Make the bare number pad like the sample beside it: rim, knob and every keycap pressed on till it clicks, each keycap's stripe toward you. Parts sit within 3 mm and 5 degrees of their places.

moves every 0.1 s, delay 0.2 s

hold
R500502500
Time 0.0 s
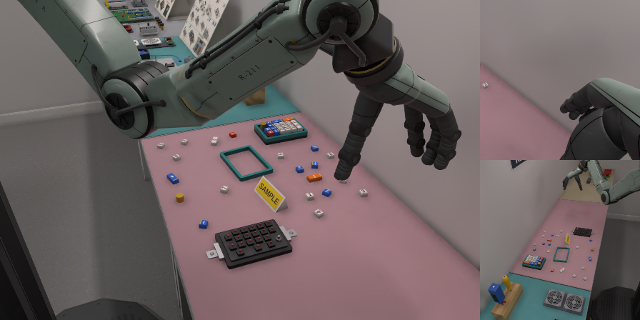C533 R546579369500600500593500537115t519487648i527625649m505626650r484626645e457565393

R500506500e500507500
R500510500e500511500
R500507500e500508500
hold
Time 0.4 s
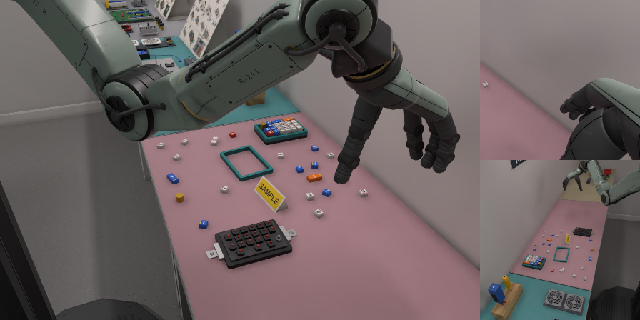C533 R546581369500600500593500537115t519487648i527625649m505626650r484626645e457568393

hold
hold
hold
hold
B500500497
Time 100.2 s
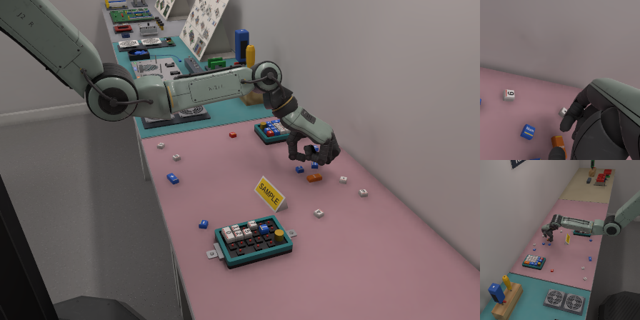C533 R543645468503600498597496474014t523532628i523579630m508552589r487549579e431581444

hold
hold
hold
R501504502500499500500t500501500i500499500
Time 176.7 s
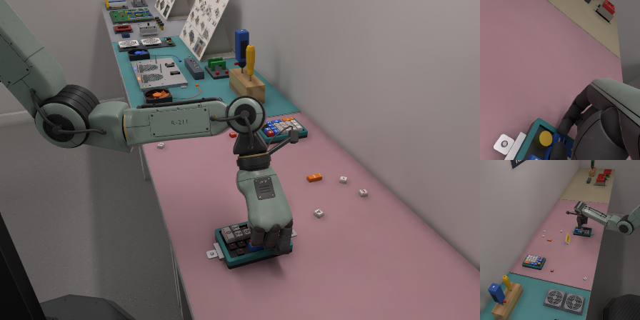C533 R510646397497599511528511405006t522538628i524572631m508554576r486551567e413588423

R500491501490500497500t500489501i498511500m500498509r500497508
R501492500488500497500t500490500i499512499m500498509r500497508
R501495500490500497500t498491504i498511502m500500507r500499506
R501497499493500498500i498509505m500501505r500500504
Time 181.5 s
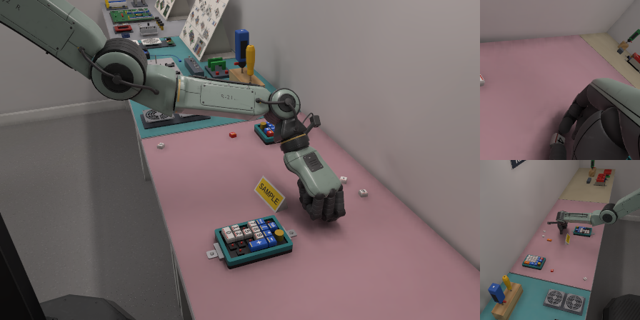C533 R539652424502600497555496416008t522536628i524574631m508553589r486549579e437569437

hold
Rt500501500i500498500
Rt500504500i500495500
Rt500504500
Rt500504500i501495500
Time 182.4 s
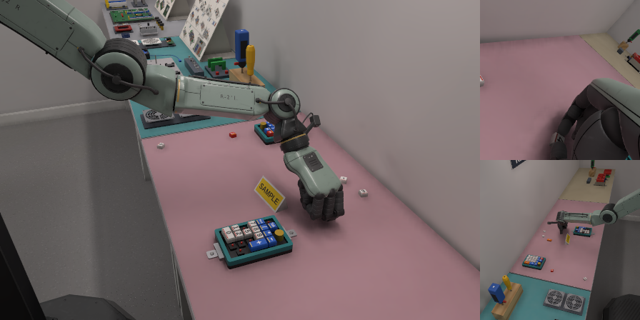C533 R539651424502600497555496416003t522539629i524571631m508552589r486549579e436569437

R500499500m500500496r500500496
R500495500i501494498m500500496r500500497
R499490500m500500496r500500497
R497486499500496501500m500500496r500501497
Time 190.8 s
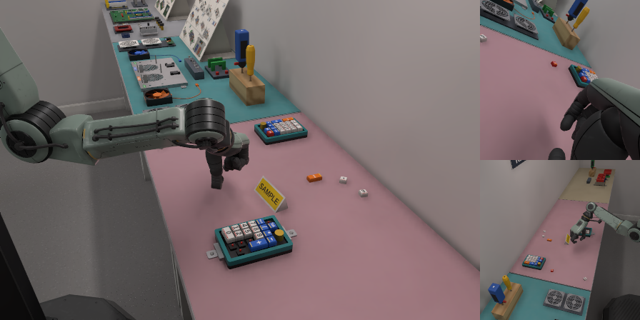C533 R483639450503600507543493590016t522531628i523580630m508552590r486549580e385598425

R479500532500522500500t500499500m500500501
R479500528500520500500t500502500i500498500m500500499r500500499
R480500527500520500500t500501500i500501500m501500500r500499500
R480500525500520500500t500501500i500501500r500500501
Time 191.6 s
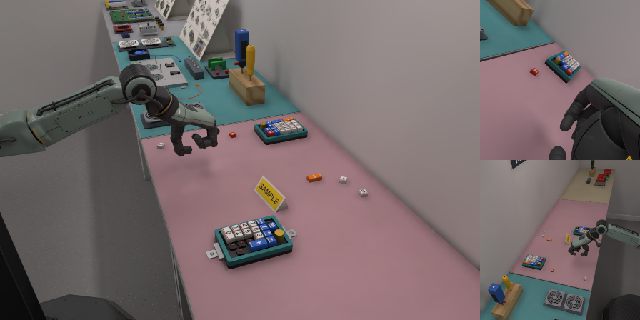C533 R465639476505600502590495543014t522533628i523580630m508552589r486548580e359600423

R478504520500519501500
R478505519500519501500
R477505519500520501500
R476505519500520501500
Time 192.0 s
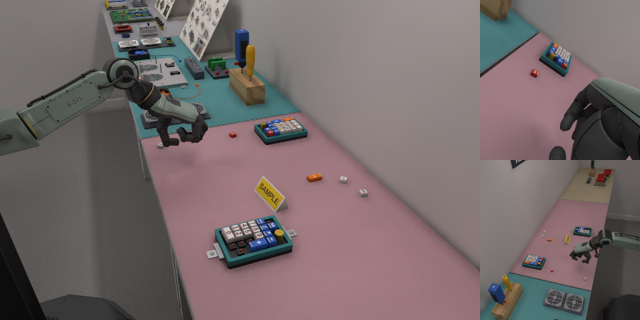C533 R455640486505600501599495516014t522533628i523580630m508552590r486548580e359600421

R473508520500522501500
R471511520500524501500
R474510516500521501500
R481508512500515502500
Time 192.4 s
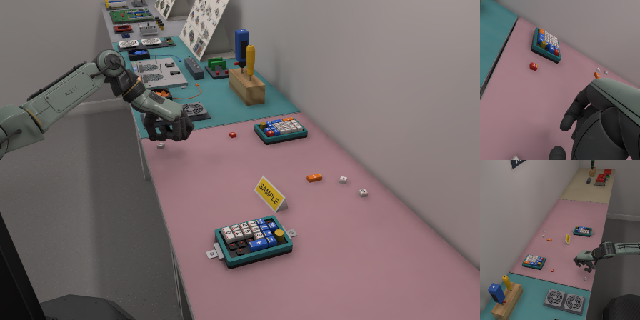C533 R443643494505600499598495483014t522533628i523580630m508552590r486548580e364600426

R489505506500509502500
hold
hold
hold
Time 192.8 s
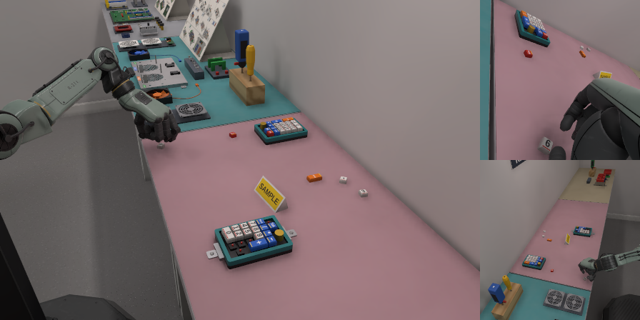C533 R436646499504600498593495463014t522533628i523580630m508552590r486548580e366600430

R501504503501501500500t500501500i500499500
R501508505t500504500i500496500
R501510504500501501500t500505500i500495500
R501510503500501501500
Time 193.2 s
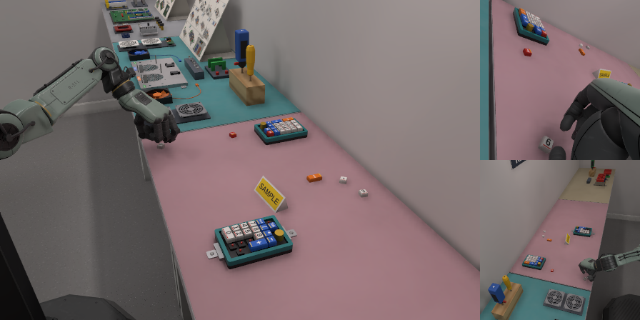C533 R437648499504600499593496462014t522533628i523579630m508552590r486548580e367600431

R501508501500501500500t500499500i500499500r500500499
R500505500t500501499i500498499m500500498r500500498
Rt500499500i500499500m499500500r500500499
Rt500499500m500500501
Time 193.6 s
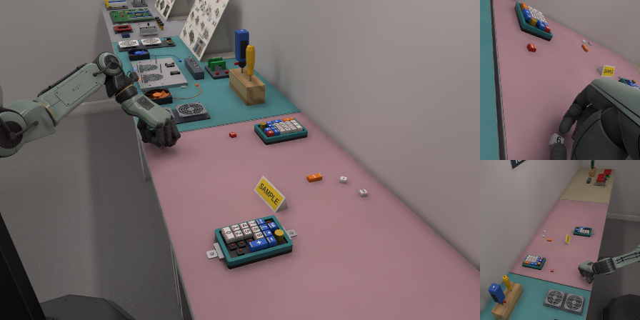C533 R437651500503600499592497461008t522537628i524575630m508552590r486548580e367600432

Rt500501500i500497500m500500499
Rt500499500i500500501m500500501r500500501
Rt500502500i500498499m500500499r501500500
Rt500502501i500498500m500500501r500500501
Rt500504501i501495500
Rt500504500
Rt500504500i500495500
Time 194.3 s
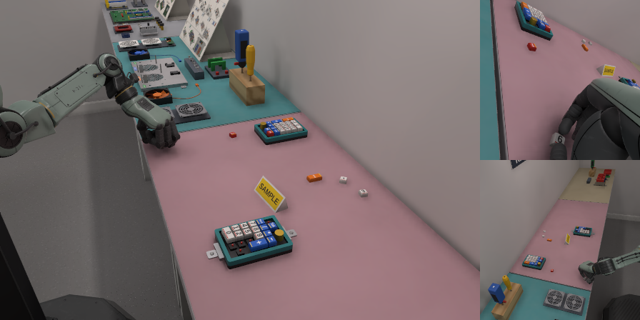C533 R437652500503600499592497461004t522539629i524571631m508552589r487548580e367600432

Rt500501499i500498499
Rt501503498i501496497m500500498r500500498
Rt501505497i501494496m500500496r500500496
R500499500
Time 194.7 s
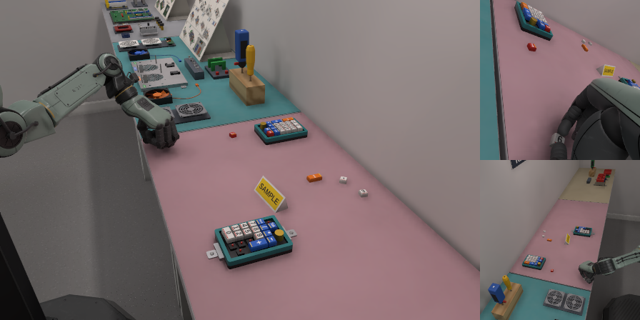C533 R437652500503600499592497461003t522539629i524570631m508552589r486548580e367600432

R500495500t501507497i501494497m500500496r500500496
R501490498m500500496r500500497
R507480490500498500500m500500496r500500497
R514474478500496499500m500500496r500501497
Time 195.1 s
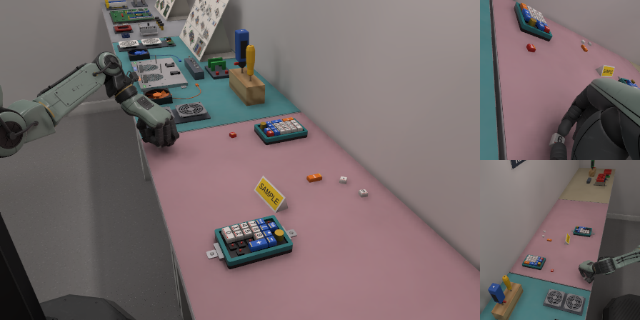C533 R437649500503600499592497461003t522539629i524570631m508552584r487548575e367600432

R522477465499493498500
R527485456499492498500m500500496r500501497
R528493455499492498500
R527498457499492498500m500501497r500501497
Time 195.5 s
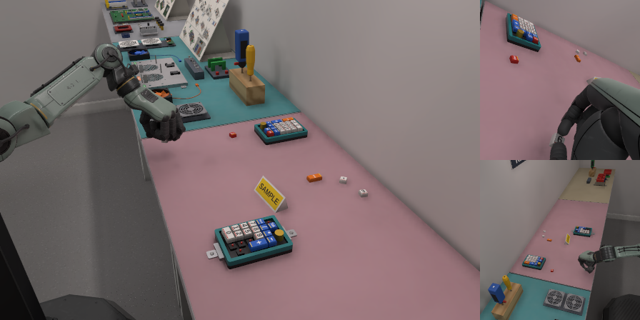C533 R446640486505600499595495470003t522539629i524570631m508552580r486549571e363600424

R526500459500492497500
R525501461500492497500
R524500462499493497500m500501499r500501498
R524500462499493497500
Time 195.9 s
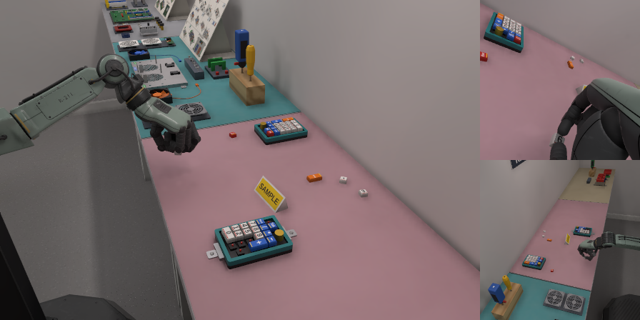C533 R457639467507600499598493483004t522539629i524570631m508553577r486550569e354599419

R523501463500493498500
R523501463500493498500
R524500463499493497500
R524500463499494497500
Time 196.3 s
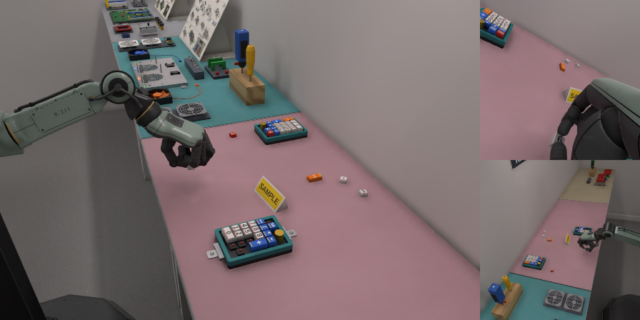C533 R468639451509600500599491494004t522539629i524570631m508554576r486551567e351599422

R524500463500494498500
R525500461500493498500
R527500458500492498500
R528500456500491498500
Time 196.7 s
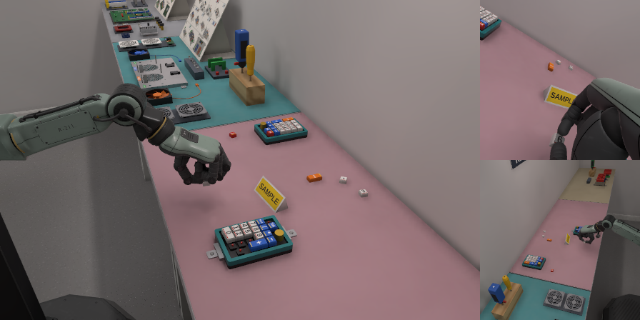C533 R478639434512599501599488505004t522539629i524570631m508554576r486551567e357600426

R530500452499491497500
R531501450499491497500
R529504453500491498500
R525507460500493498500
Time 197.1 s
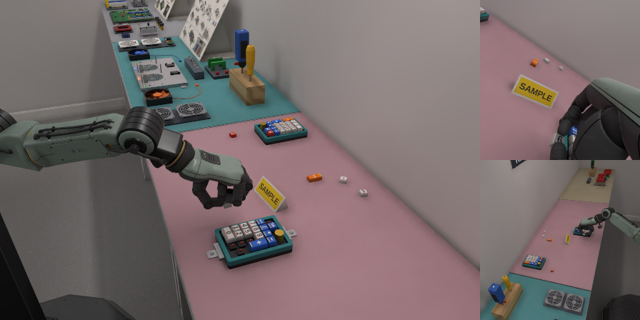C533 R492640413516599503597484519004t522539629i524570631m508554576r486551567e372599424

R518508471500495499500
R511507481499496499500
R505503491
hold
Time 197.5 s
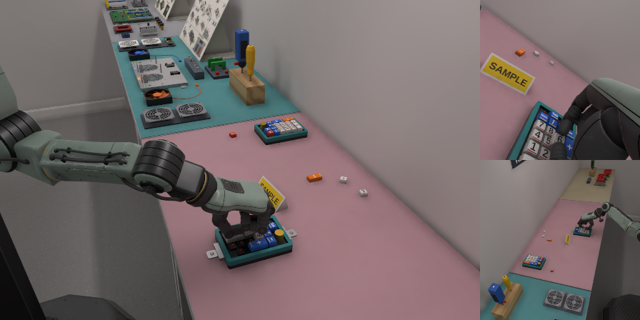C533 R500643399517598506594482528004t522539629i524570631m508554576r486551567e385597417

hold
hold
hold
R500502500500495500500
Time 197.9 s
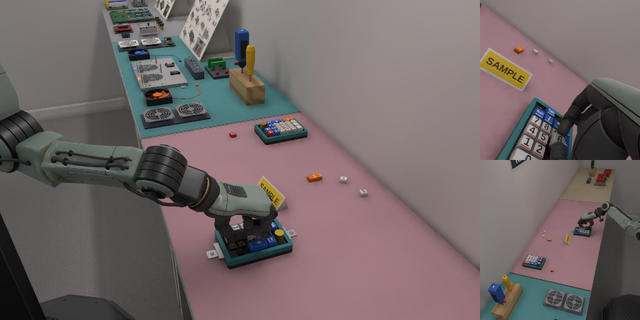C533 R500643398518598505594482528004t522539629i524570631m508554576r486551567e385597417

R500503500500491500500
R501504500500493500500
R501506500
R500506500
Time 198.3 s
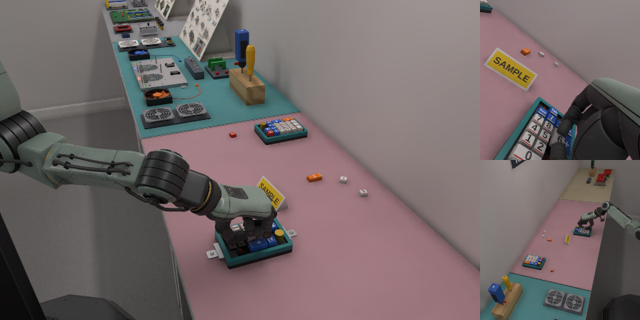C533 R501644398517598506591482536004t522539629i524570631m508554576r486551567e387597415

R499504500
hold
hold
R500502500t500504499i500497499
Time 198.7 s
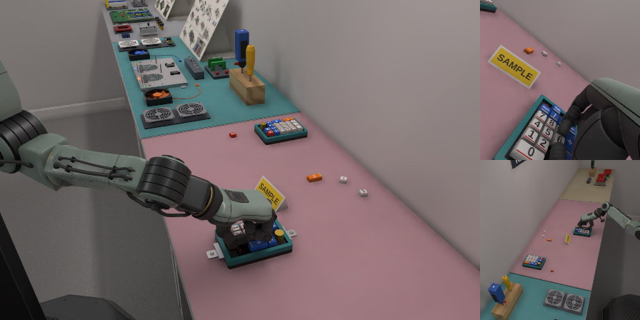C533 R501646398517598506591482537004t522539629i524570631m508554576r486551567e387597415

Rt500501500i500499500
Rt500499500i500501500
hold
R500501500t500498500i500502500
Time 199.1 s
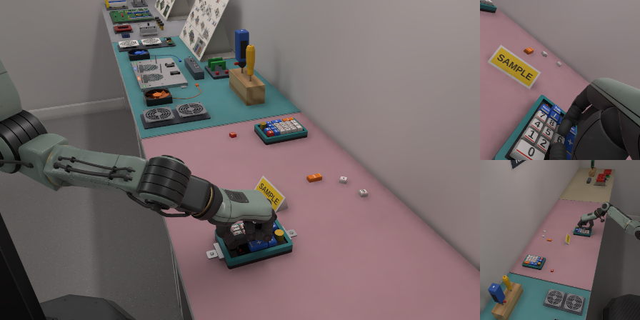C533 R501646398517598507591482537004t522538629i524570630m508554576r486551567e387597415

R500499500t500498500
R500496501500500501500t500495500i499507501m500500501r500500501
R501493501499500503500t500492500i498511500m500499506r500498506
R502492501498500504500t500490500i498512500m500498509r500497509
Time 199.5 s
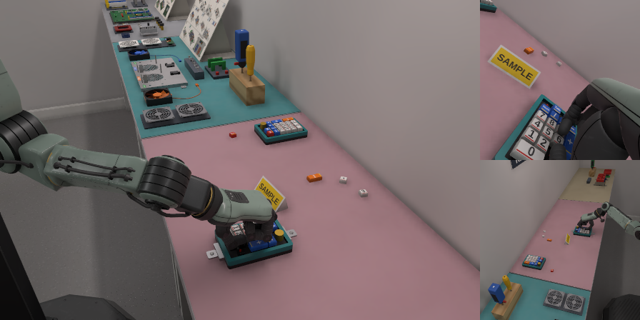C533 R500645398516598507591482537008t522536629i524573630m508554576r486551567e387597415

R503492501498500504500t500490500i499511500m500498509r500498509
R503494501499500503500t498490504i498510502m500500507r500499506
R502496501499500502500t497492506i498509504m500500505r500500504
Rt499496504i499506504
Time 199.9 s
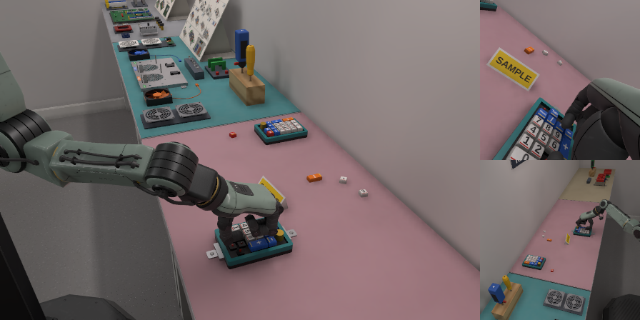C533 R501642399511599504592488537027t522524630i522587631m508552586r486548577e390596414

Rt499499501
Rr500500501
hold
R501500501t501500500
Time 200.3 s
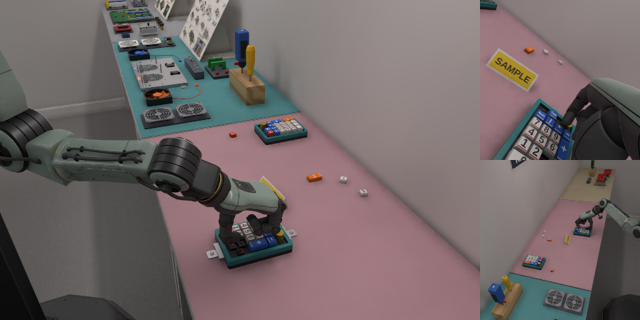C533 R501642399510599504592489537034t520520634i521593635m508552589r486548579e391596414

R507500505
R513500508
R512501507500499501500
R508503505
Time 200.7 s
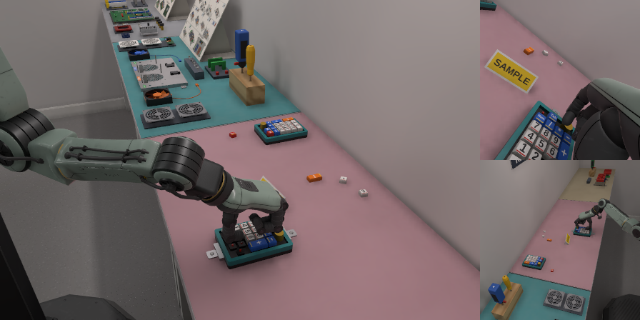C533 R504642401510599504592489537033t521520634i521593635m508552589r486548580e393595414

R504504502
R501505500
R499511500
R500516500
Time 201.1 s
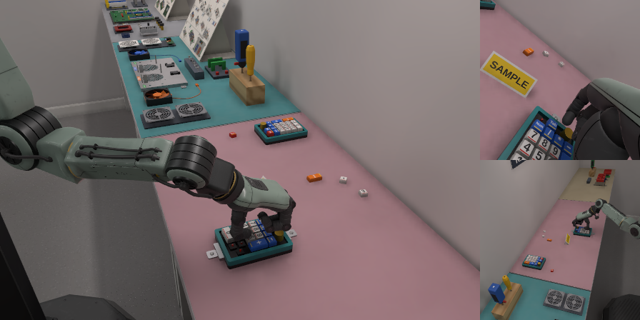C533 R506643402509600504592490538033t521520633i521593635m508552589r486548580e395594414

R500516501t500498502
Rt499497503
Rt499496504
R501513501501500499500
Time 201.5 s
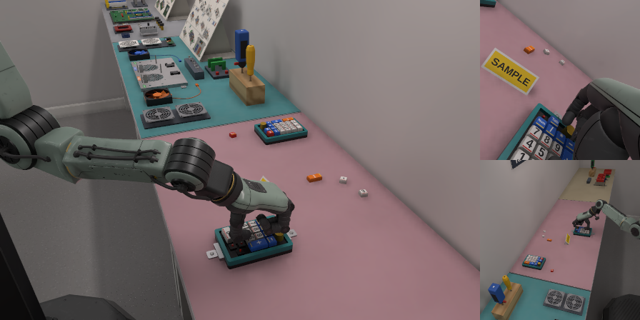C533 R506644402509600503592491537032t521522631i521593635m508552589r486548580e395594414

hold
R501512501t499496505
R501502501
R501491500t499496505
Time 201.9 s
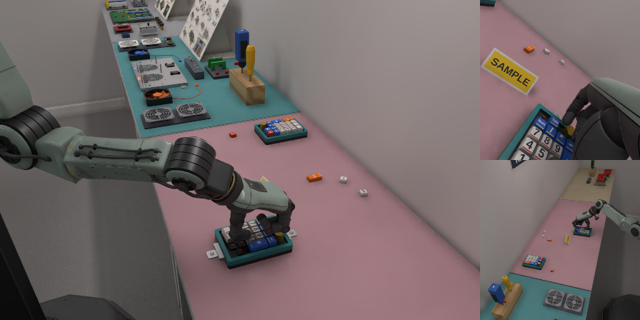C533 R506644402509600503592491537033t521521631i521593635m508552589r486548580e395594414

R500486500t499496504
R499484500t500499500
R499489500t501502498
hold
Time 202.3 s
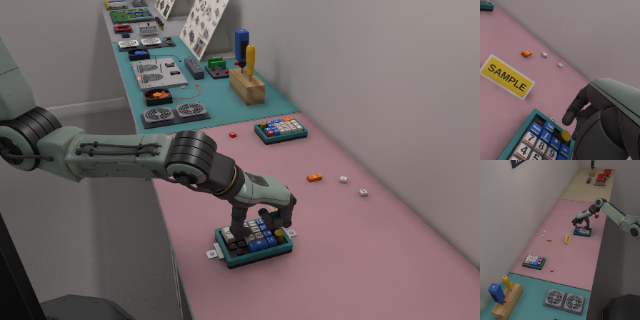C533 R507639402509600504592490537037t520517637i521593635m508552589r486548580e395594414

hold
Rt500501499
hold
hold
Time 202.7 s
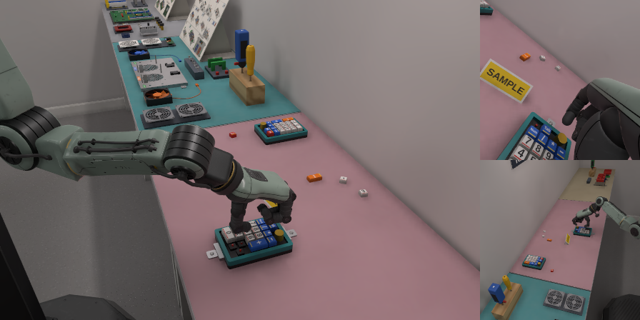C533 R507638402509599504592490537034t521519634i521593635m508552589r486548580e395594414

B503500500
B513500500
B526500500
B537500500
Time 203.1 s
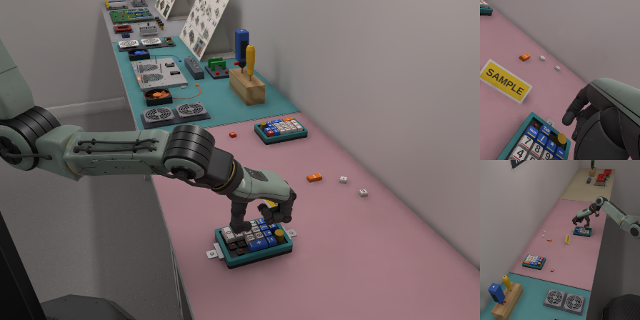C533 R508637402510599504592489537034t521520634i521593635m508552589r486548580e397594414

B546500500
B550500500
R500500500 B550500500
B546500500
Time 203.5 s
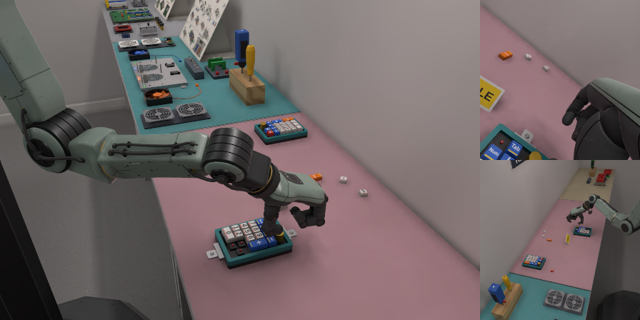C533 R528638399510599504592490537034t521520634i521593635m508552589r486548580e416594411

B539500500
B528500500
B515500500
hold
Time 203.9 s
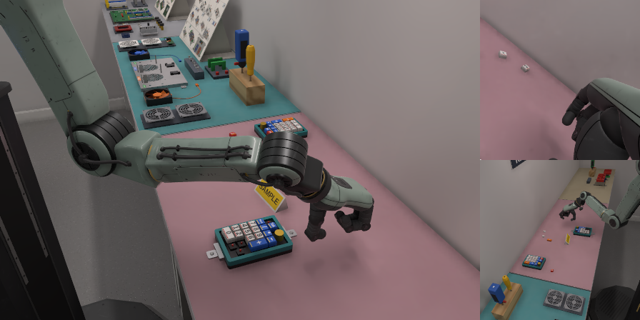C533 R546638396509600504592490537034t521520634i521593635m508552589r486548580e434594408

hold
hold
hold
hold
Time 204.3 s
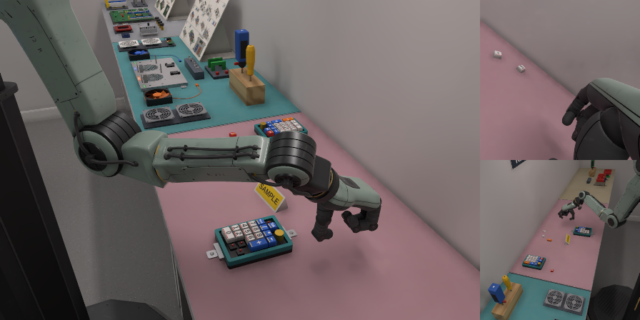C533 R545637396510599504592490537034t521520634i521593635m508552589r486548580e435594408

hold
hold
hold
R505502509500501500500t501503495i501496496
